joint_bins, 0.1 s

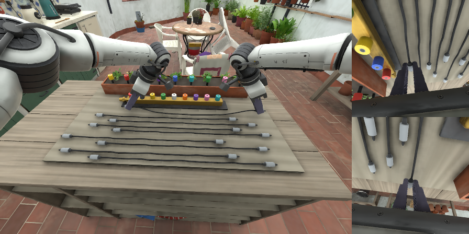R joints 108 26 -125 72 -91 93 -47, 564 -349 56, -1 -56 -83, 100 -3 1, 13. L joints 105 1 -127 53 -81 94 -48, 589 201 56, 3 57 -82, -100 5 0, 13. Torso joints 323. Base. Head 0 46. Camera 151 0 434, 70 0 -72, 0 -100 0

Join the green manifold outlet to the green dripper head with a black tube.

137 133 134 130 133 132 129 1 137 134 134 133 133 131 133 0 128 128 128 128 128 128
